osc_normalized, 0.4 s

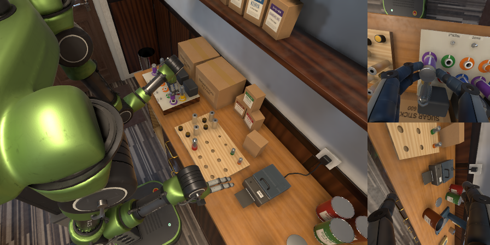R 362 -248 206, 68 -7 -73, 73 -8 68, 126, tips 0 -75 146, 12 74 147, -12 74 147. L 459 381 151, 0 -6 -100, -3 100 -6, 23, tips 0 21 144, 12 -19 146, -12 -20 146. Base. Camera 160 -416 996, 25 53 -81, 90 -44 -2

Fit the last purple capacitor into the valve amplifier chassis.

[0.000, 0.000, 0.000, 0.000, 0.000, 0.000, -1.00, 0.000, 0.000, 0.000, 0.000, 0.000, 0.000, 0.000, 0.000, 0.000, 0.002, -0.003, -0.005, 0.000, 0.000, 0.000, 0.88, 0.000, 0.000, 0.000, 0.000, 0.000, 0.000, 0.000, 0.000, 0.000, 0.000, 0.000, 0.000]
